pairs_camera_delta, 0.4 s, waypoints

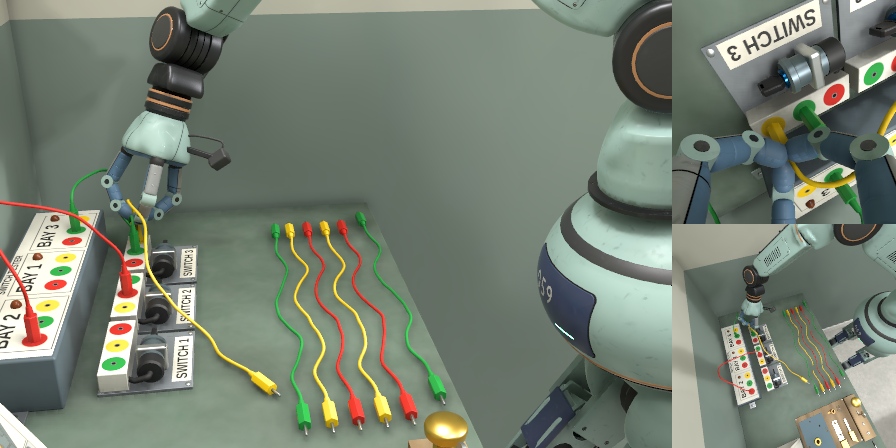R -271 -3 1022, -29 95 10, -61 -10 -79, 1, tips 0 -6 130, 9 5 133, -9 5 133. Base. Camera 483, 0 -91 -42

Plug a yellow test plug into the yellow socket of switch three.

position x=+3 y=-14 z=-3 rotation rx=+0.0 ry=+0.1 rz=-0.2 grip=+17 thumb thumb_x=+0 thumb_y=-11 thumb_z=+3 index index_x=+7 index_y=+5 index_z=+0 middle middle_x=-6 middle_y=+4 middle_z=+0 | base forward=+0 left=+0 turn_left=+0.0
